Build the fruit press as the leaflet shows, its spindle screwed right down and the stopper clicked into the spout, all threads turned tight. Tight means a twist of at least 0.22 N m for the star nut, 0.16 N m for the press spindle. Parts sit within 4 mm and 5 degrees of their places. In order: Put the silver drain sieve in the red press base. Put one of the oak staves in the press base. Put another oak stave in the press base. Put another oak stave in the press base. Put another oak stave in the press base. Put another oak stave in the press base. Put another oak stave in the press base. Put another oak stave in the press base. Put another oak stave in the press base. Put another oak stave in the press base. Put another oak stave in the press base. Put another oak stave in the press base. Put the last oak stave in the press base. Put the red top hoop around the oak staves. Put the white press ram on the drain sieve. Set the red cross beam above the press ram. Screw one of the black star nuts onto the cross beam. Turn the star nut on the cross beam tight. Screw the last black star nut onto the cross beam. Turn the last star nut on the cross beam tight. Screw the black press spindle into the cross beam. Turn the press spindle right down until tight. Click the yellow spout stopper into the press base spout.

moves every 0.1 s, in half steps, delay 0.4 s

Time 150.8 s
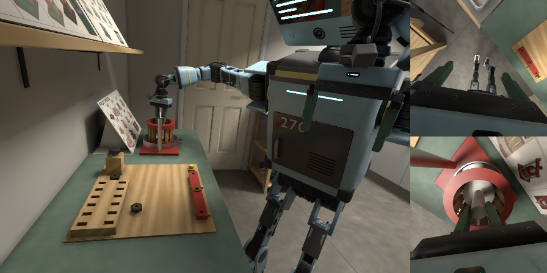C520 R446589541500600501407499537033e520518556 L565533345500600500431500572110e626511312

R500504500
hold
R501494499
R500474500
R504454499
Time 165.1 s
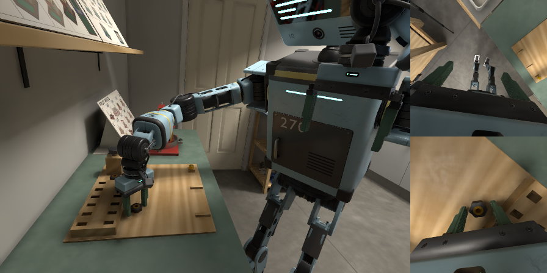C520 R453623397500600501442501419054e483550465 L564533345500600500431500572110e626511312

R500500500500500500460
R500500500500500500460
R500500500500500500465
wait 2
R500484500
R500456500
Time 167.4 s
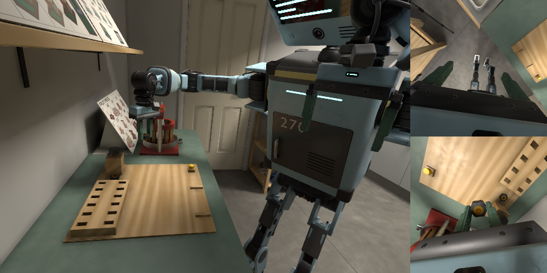C520 R446581452500600500442500419033e486529520 L564533345500600500431500572110e626511312

R488448619500502500500
R488452621
R490456623
R491462624e532498531
R492468626e529502525
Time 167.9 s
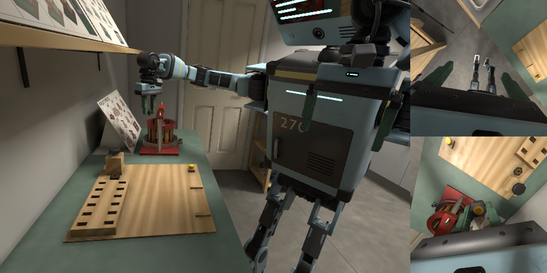C520 R443564484500600500442501419033e497524538 L564533345500600500431500572110e626511312

R494476627e525500520
R496486630e522500518
R498494632e521488516
R498498632e524476513
R499500630501502501500e513466507
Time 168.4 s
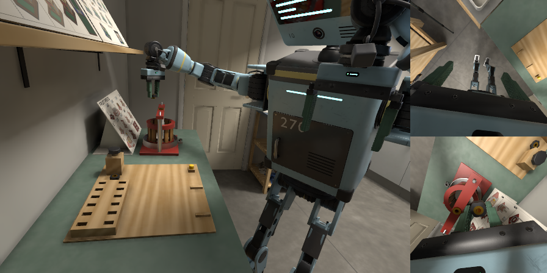C520 R440551521501600500441500419033e507522547 L564533345500600500431500572110e626510312

R500506619e506468500
R497512599e493476493
R495524568
R496540531
R497538508
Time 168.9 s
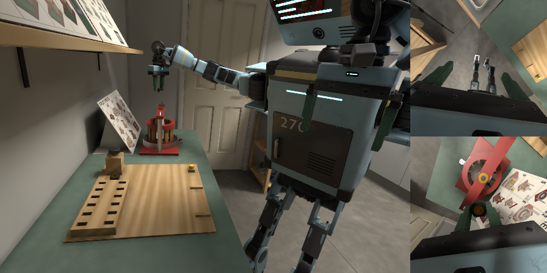C520 R440549557501600500440500420033e512518551 L564533345500600500431500572110e626510312

R500518500
hold
hold
hold
R504520496
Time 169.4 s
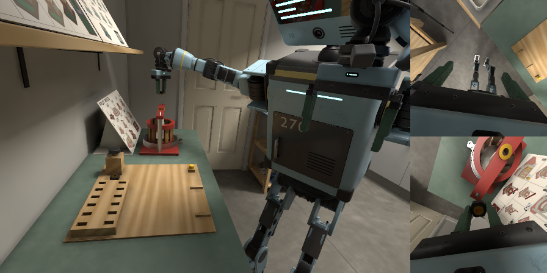C520 R440556572501600501440501420033e512515550 L564533345500600500431500572110e626510312

R510540493503500500500
R509546495
R506542497
R501534499
R500526500
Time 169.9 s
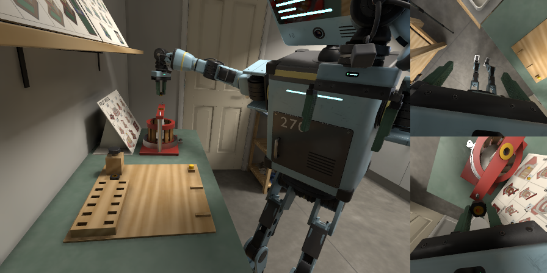C520 R440557572501600501440501420033e513515551 L564533345500600500431500572110e626510312

R500514500
R500504500
hold
hold
R500502500500546500500
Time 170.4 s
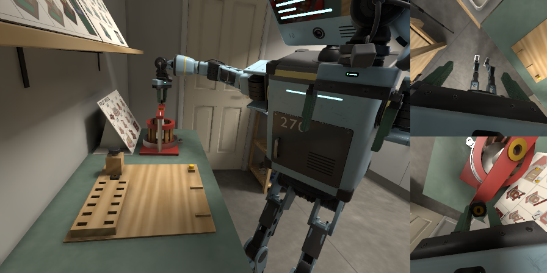C520 R441569571501600502440502420033e517516554 L564533345500600500431500572110e626510312

R500504500500594500500e497504500
R500504500500612500500
R499504499500612500500
R499504499500612500500
R499504499500612500500e500502500
R499504499500614500500
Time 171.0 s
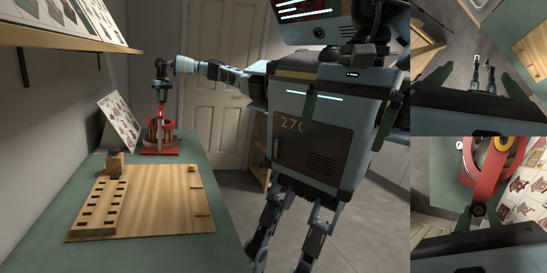C520 R442569571501600502423502436033e516516553 L564533345500600500431500572110e626510312

R499504499500614500500
R499504499501612501500
R499504499501612499500e501502499
R497504500501612499500
R497504500501612501500
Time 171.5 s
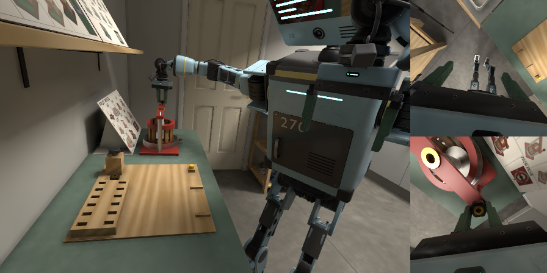C520 R442569571501600501406500535033e516516553 L564533345500600500431500572110e626510312

R497504500503614500500
R497504500501614499500e501504499
R497504500501612499500
R499504501501612499500
R499504501501612499500
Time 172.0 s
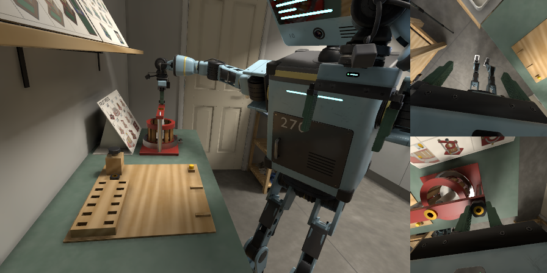C520 R442569571501600501484499599033e516515553 L565533345500600500431500572110e626511312

R499504501501612499500
R499504501501614499500e499500499
R499504501501614499500
R499504501501612499500
R500504500501612499500e499500499
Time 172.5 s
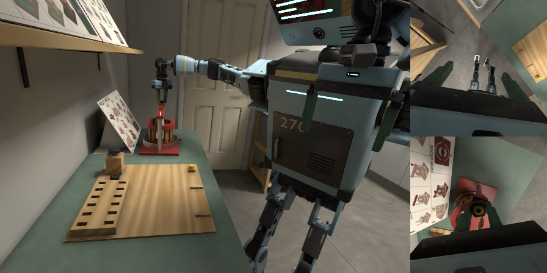C520 R442569571500600501584499554032e516514553 L565533345500600500431500572110e626510312

R500504500501614499500
R500504500501614499500
R500504500500612500500
R500504500500604500500e499502501
R500504500500566497500
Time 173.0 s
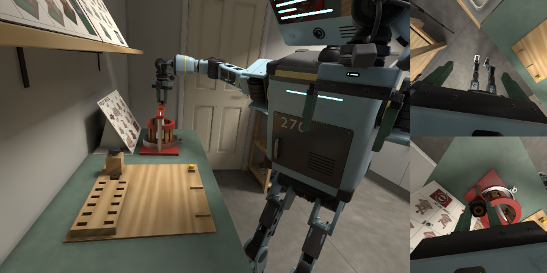C520 R442569571500600502589501454032e516513553 L565533345500600500431500572110e626511312

R500504500499524499500
hold
hold
R500504500500500500515
hold
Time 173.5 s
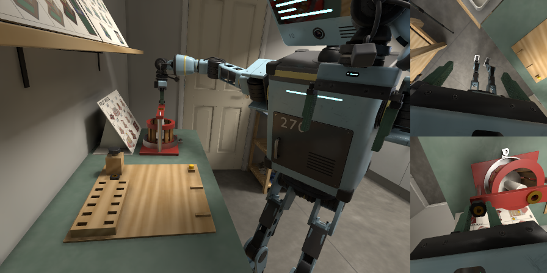C520 R441569571501600502518502402033e516513553 L564533345500600500431500572110e626510312

hold
hold
R500498500500492500500
R500498500500452500500
R500500500500410500500
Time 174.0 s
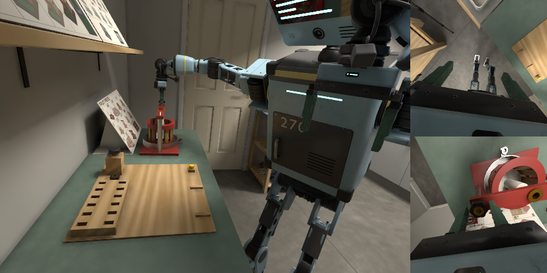C520 R442570571501600502516502401047e516513553 L564533345500600500431500572110e626511312

R500500500500390500500
R500500500500384500500
R500500500500384500500e499508501
R500500500500384500500
R500500500500384500500
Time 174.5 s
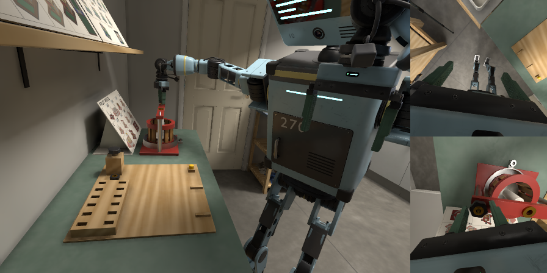C520 R441570571500600502558501419047e516513553 L564533345500600500431500572110e626510312

R500500500500386500500
R500500500500386500500e499508501
R500500500500384500500
R500500500500384500500
R500500500500384500500
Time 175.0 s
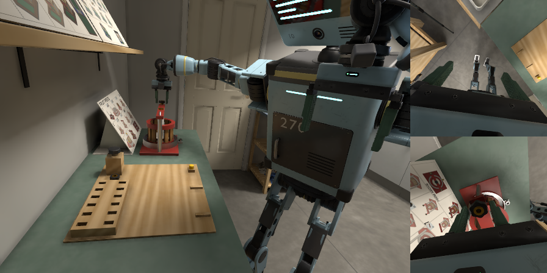C520 R441569571500600502599499514047e516514553 L564533345500600500431500572110e626511312

R500500500500384500500e499506501
R500500500500386500500
R500500500500386500500
R500500500500384500500
R500500500500384500500e499506501
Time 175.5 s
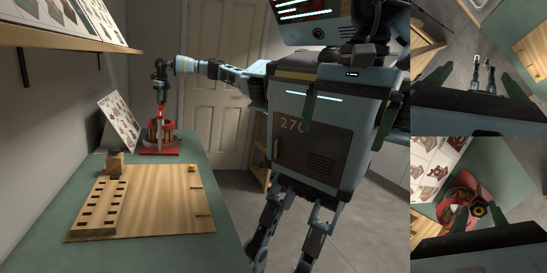C520 R442569571501600502543498590047e516514553 L564533345500600500431500572110e626511312

R500500500499386499500
R500500500499386499500
R500500500500384500500
R499500499500384500500e501506501
R500500500500384500500
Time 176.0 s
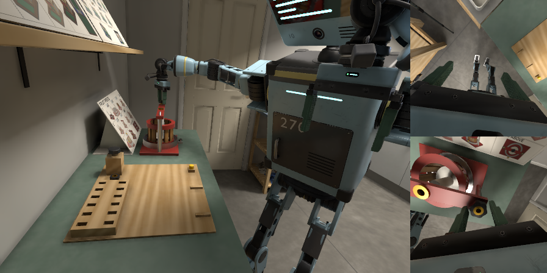C520 R442569571500600502440499580047e517515553 L564533345500600500431500572110e626511312

R499500501500384500500
R500502500500394500500
R499500499499434499500
R500500500500476500500
R500500500500496500500
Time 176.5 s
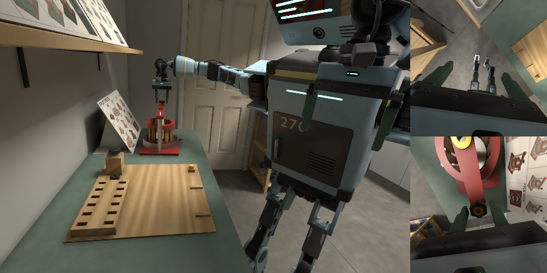C520 R442569571501600502404501473047e516516554 L564533345500600500431500572110e626510312

hold
hold
R500500500500500500460
R500500500500500500460
R500500500500500500460
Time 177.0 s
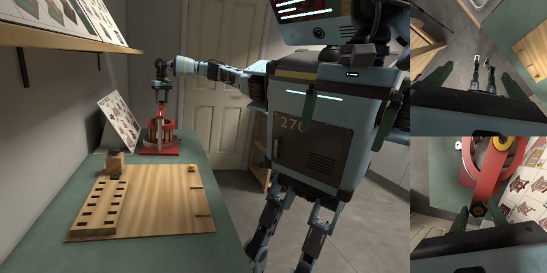C520 R441569571501600502423502437047e516516553 L564533345500600500431500572110e626510312

R500500500500500500490
R500500500500508500490
R500500500500550500490e500506500
R500500500500592500500
R500500500500610500500
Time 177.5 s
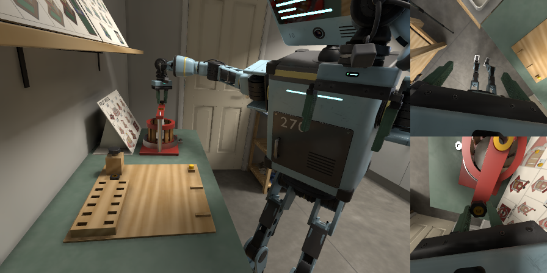C520 R442569571501600502423502437035e516516553 L564533345500600500431500572110e626510312

R500500500500614500500
R500500500501616501500e500502503
R500500500501616501500
R500500500500616500500
R500500500500616500500
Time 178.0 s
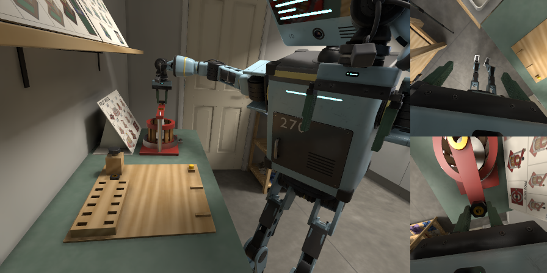C520 R442570571501600501400501500035e516516553 L564533345500600500431500572110e626511312

R500500500501616499500e499500499
R500500500501616499500
R500500500501616501500
R500500500503616500500
R500500500501614499500e499500499
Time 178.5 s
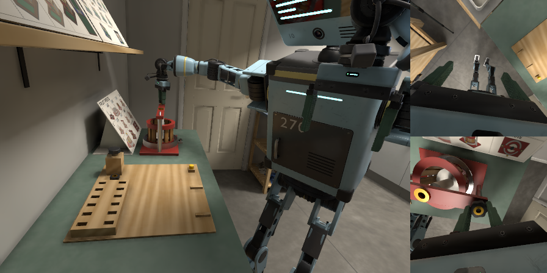C520 R442570571501600501454499589035e516515553 L564533345500600500431500572110e626511312

R500500500501614499500
R500500500501616499500
R500502500501616499500e499500499
R500502500501616499500
R500502500501616499500
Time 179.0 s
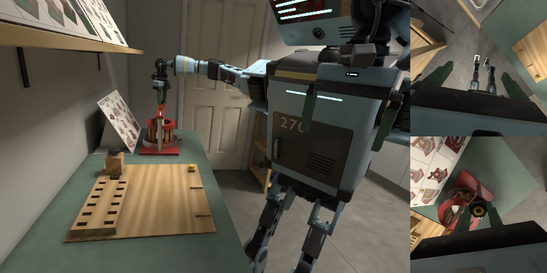C520 R442570571501600501548499588035e516515553 L564533345500600500431500572110e626511312

R500502500501616499500e499500499
R500502500501616499500
R500502500501614499500
R500502500500614500500
R500502500500616500500e500500500
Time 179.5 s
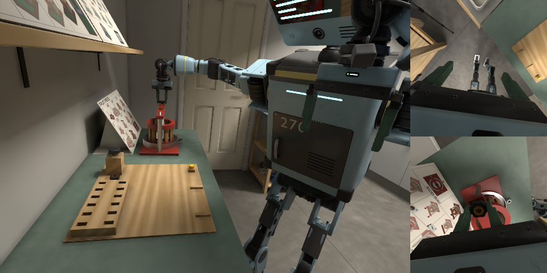C520 R442570571500600502599500487035e517514553 L564533345500600500431500572110e626511312

R500502500500608500500
R500502500500568500500
hold
R500502500500504500500
hold
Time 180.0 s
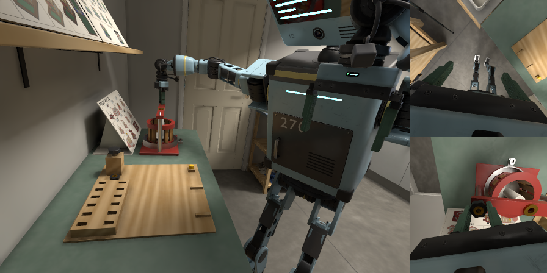C520 R441570571500600502544502410035e516513553 L564533345500600500431500572110e626511312

hold
R500502500500498500513
hold
R500500500
hold
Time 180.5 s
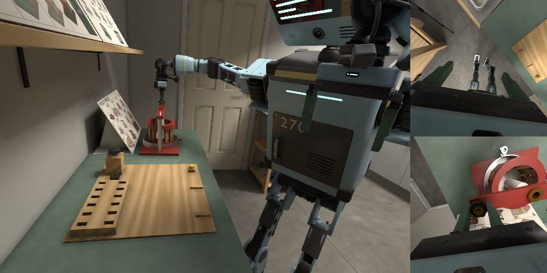C520 R441570571500600502515502401035e516513553 L564533345500600500431500572110e626511312

R500498500500492500500
R500500500500452500500
R500500500500408500500
R500500500500388500500e500510503
R499500501500386500500
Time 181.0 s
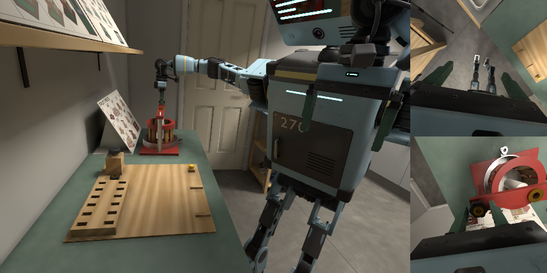C520 R442570571501600502516502401048e516512553 L564533345500600500431500572110e626511312

R500500500499384499500
R500500500500384500500
R500500500500384500500
R500500500500386500500e499508501
R500500500500386500500
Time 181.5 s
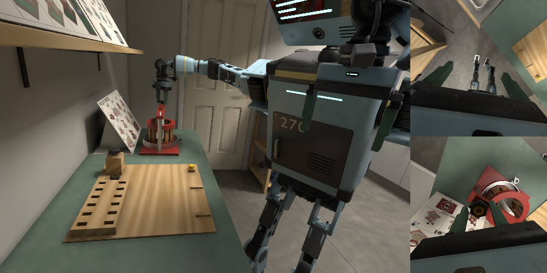C520 R441570571500600502587500451048e516514553 L564533345500600500431500572110e626510312

R500502500500384500500
R500500500500384500500
R499500499500384500500
R500500500500384500500e499506501
R500500500500386500500
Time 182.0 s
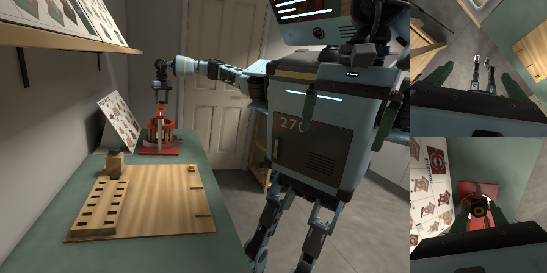C520 R442570571501600502584499554048e516515553 L564533345500600500431500572110e626510312

R500500500500386500500
R500500500499384499500e501504499
R500500500499384499500
R500500500500384500500
R500500500500384500500e501506501
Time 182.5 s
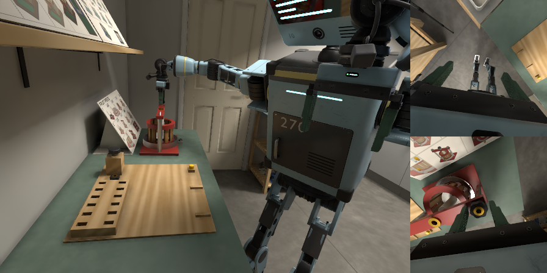C520 R441570571501600502490498600048e516515553 L564533345500600500431500572110e626511312

R500500500499386499500
R500500500499386499500
R500500500500384500500
R500500500500384500500
R500500500500394500500e499506501
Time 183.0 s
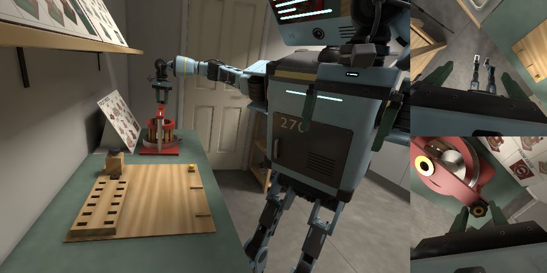C520 R442570571501600502407500537048e516516553 L564533345500600500431500572110e626511312

R500500500500434500500
R500500500500476500500
hold
hold
R500500500500500500460
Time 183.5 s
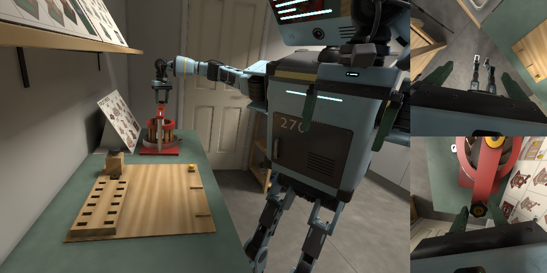C520 R442570571501600502416502446048e516516553 L564533345500600500431500572110e626511312

R500500500500500500460
R500500500500500500460
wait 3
R500500500500500500465
hold
R500500500500508500500
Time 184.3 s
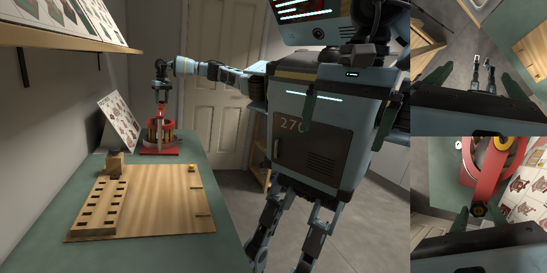C520 R442570571501600502423502437039e517516553 L564533345500600500431500572110e626511312

R500500500500550500500
R500500500500592500500
R500500500500610500500e500502500
R500500500500614500500
R500500500500616500500
R500500500500616500500
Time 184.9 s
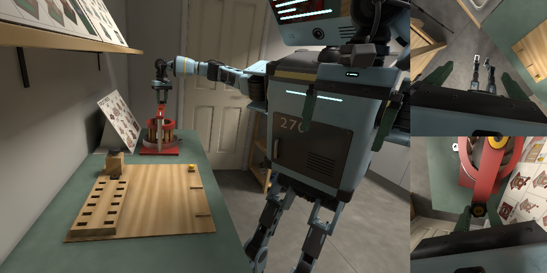C520 R442570571501600502413502450034e516516553 L564533345500600500431500572110e626511312

R500500500501616501500e501500501
R499500499501616501500
R499500499500616500500
R500502500501616501500e501498501
R500502500501614501500
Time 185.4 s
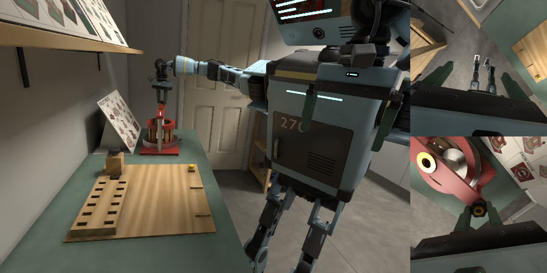C520 R442570571501600502409500542034e516515553 L564533345500600500431500572110e626511312

R500500500500614500500
R499502499501616499500e499500499
R499502499501616499500
R499502499501616499500
R500502500501616499500
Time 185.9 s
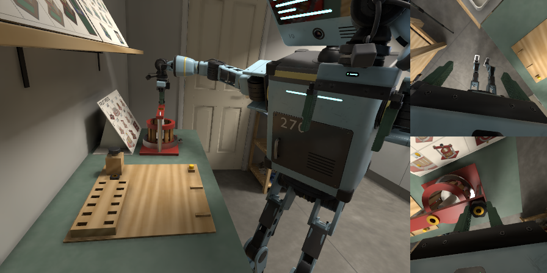C520 R442570571500600501506499600034e516515553 L564533345500600500431500572110e626511312

R500502500501616499500e501500499
R499502499501614499500
R499502499501614499500
R499502499501616499500e499500499
R499502499501616499500
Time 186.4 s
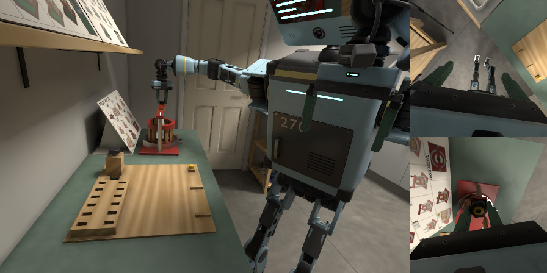C520 R442570571500600501592499540034e516514553 L564533345500600500431500572110e626510312

R499502499500616500500
R499502499500616500500
R499502499500608500500e499500499
R499502499500566500500
R499502499500524500500
